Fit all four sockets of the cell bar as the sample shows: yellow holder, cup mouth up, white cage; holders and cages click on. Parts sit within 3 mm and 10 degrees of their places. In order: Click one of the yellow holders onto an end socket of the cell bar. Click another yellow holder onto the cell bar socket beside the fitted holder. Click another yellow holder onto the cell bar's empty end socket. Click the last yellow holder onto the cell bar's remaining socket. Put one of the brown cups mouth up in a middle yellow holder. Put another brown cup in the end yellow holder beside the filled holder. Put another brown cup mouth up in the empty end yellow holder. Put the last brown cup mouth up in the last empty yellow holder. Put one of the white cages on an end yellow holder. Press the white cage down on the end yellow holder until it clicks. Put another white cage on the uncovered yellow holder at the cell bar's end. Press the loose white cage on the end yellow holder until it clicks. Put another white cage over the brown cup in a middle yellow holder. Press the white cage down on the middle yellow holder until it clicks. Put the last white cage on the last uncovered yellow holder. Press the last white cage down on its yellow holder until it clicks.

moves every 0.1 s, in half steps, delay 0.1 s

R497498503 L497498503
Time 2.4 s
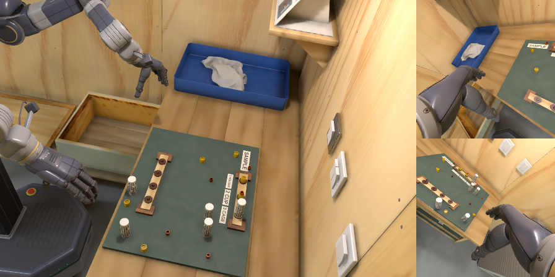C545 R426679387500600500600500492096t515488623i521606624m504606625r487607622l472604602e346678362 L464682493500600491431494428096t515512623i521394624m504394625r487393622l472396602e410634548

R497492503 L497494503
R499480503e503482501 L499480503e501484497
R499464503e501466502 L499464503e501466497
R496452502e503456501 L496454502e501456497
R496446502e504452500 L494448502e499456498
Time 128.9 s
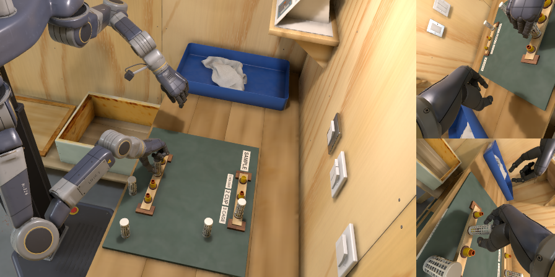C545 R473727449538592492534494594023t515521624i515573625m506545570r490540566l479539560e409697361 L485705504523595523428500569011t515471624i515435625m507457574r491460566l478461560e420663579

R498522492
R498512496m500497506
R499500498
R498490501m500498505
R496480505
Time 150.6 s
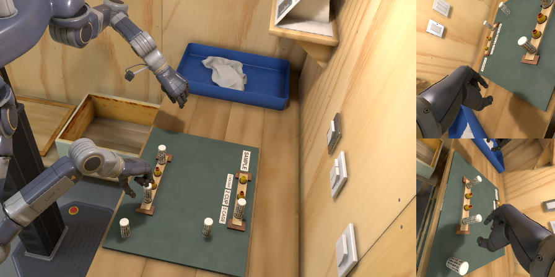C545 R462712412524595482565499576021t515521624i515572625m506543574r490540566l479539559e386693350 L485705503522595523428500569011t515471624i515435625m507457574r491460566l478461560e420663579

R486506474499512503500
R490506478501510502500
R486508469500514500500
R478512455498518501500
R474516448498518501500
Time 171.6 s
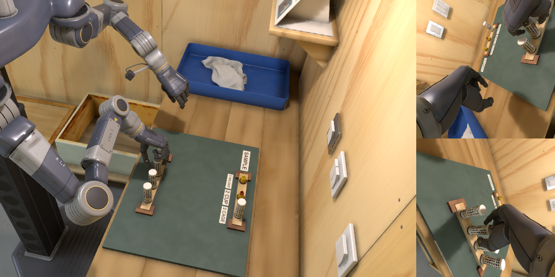C545 R472725449510593466596500528022t515521624i515572625m506543574r490540566l478539559e436688381 L486705503523595523429500570016t515475624i515432625m507456574r491460566l478461560e420663579

R491524496501500502500e496502493
R487532493
R486540491
R484542491m499500503
Rm499499504
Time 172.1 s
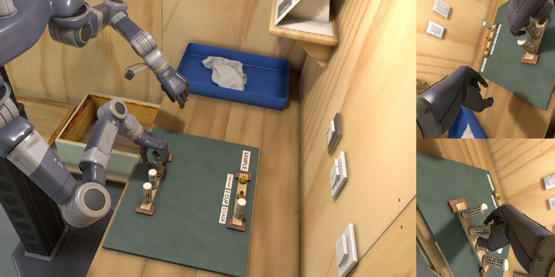C545 R472727449513593467596496528023t515521624i515572625m507545570r490540566l479539560e436688380 L485705504523595523429500570016t515475624i515432625m507456574r491460566l478461560e420663579

R487534493m499498505
R491522496
R494510497m500497506
R496500497m500497506
R500490500m500497506
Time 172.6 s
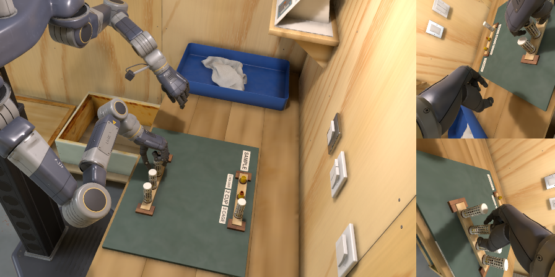C545 R472726449511594467596498528022t515521624i515572625m506545571r490540566l479539560e436688380 L486705503523595523429500570016t515475624i515432625m507456574r491460566l478461560e421663579

R504480503m500498506
R502478504m500499502
Rm500501498
Rm500502496
hold
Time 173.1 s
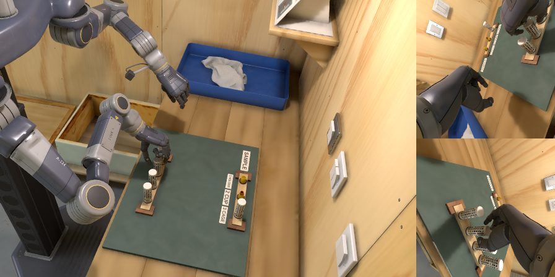C545 R473723450510594466596500528021t515521624i515572625m506542577r490540566l479539560e438687382 L486705503523595523429500570016t515475624i515432625m507456574r491460566l478461560e420663579

hold
hold
R499500498
R498500496
R498500496
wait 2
R497482499
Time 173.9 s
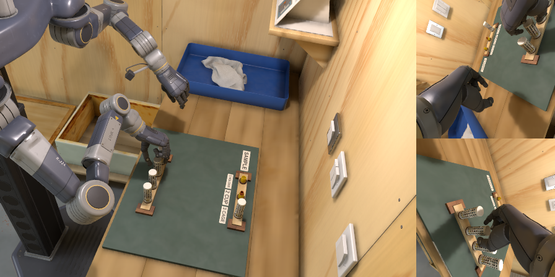C545 R473723450510594466596500528022t515521624i515572625m506544574r490540566l479539560e438687382 L486705503523595523429500570016t515475624i515432625m507456574r491460566l478461560e420663579

R498460496e514482501
R496440488e518474495
R489428476500498500500e513474486
R483432452500496500500e495480462
R478444430500496500500e477486437 L496498497
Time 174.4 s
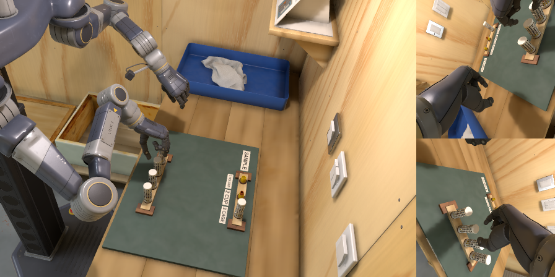C545 R472711447510594466596500528022t515521624i515572625m506544574r490540566l479539560e441682381 L486705503522595523429500570016t515475624i515432625m507456574r491460566l478461560e420663579

R474462414501496502500e457494421
R473476408501494502500e439500412
R470484407503494501500e422502410
R470486407503494501500e406500414
R470488407500494500500e392500422
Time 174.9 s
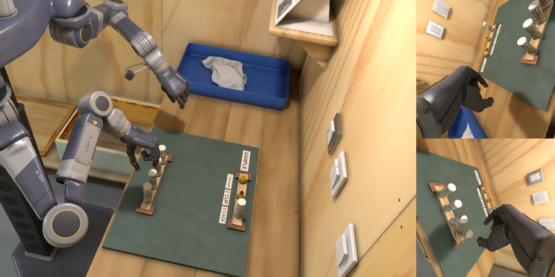C545 R466701424511594468594500533022t515521624i515572625m506544574r490540566l479539560e426681359 L486705503523595523429500570016t515475624i515432625m507456574r491460566l478461560e420663579

R471488409500496500500e384498433
R476488418501498502500e388496449
R480490429500498500500e400496466
R484494449
R489496467
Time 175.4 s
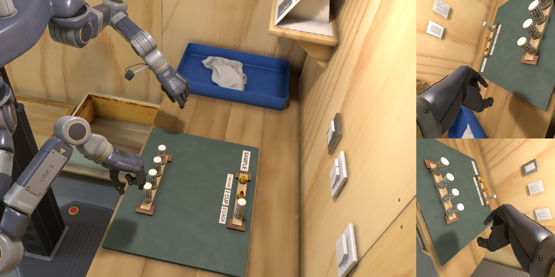C545 R459698401513594470593499537022t515521624i515572625m506544574r490540566l479539560e396680343 L485705503523595523429500570016t515475624i515432625m507456574r491460566l478461560e420663579

R494496485
hold
hold
hold
hold
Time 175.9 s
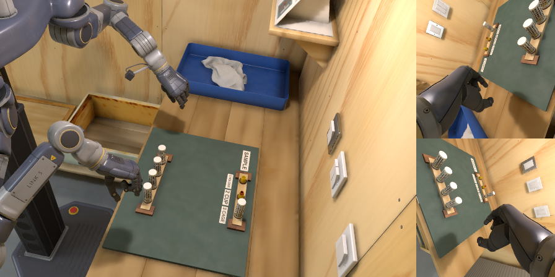C545 R458697397513594469593500537022t515521624i515572625m506544574r490540566l479539560e390680341 L486705503523595523429500570016t515475624i515432625m507456574r491460566l478461560e420663579

R497500499
hold
hold
hold
hold
hold
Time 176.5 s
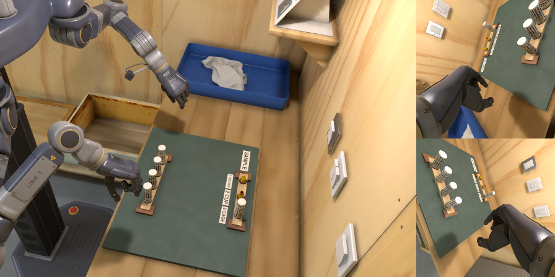C545 R458698397513594469593500537022t515521624i515572625m506544574r490540566l479539560e390680341 L486705503523595523429500570016t515475624i515432625m507456574r491460566l478461560e420663579

hold
hold
hold
hold
hold
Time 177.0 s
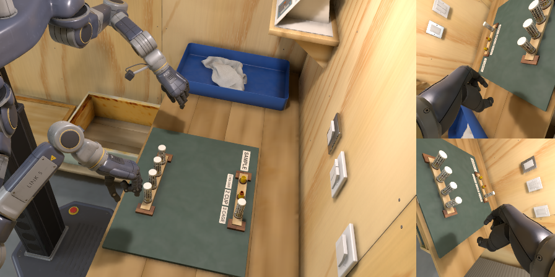C545 R458698397513594469593500537022t515521624i515572625m506544574r490540566l479539560e390680341 L486705503523595523429500570016t515475624i515432625m507456574r491460566l478461560e420663579

done
